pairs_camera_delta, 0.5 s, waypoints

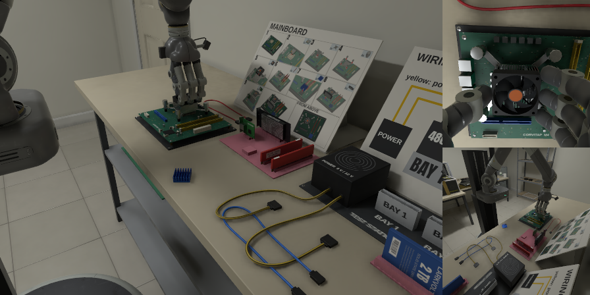R -114 -166 1061, 4 89 46, 52 37 -77, 57, tips 0 -41 175, 30 37 178, 0 39 178, -30 37 178. Camera 434, -2 -88 -47

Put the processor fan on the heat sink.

position x=+0 y=+0 z=+0 rotation rx=+0.1 ry=+0.0 rz=+0.1 grip=+11 thumb thumb_x=+0 thumb_y=-6 thumb_z=+0 index index_x=+0 index_y=+8 index_z=+0 middle middle_x=+0 middle_y=+6 middle_z=+0 ring ring_x=+0 ring_y=+8 ring_z=+0
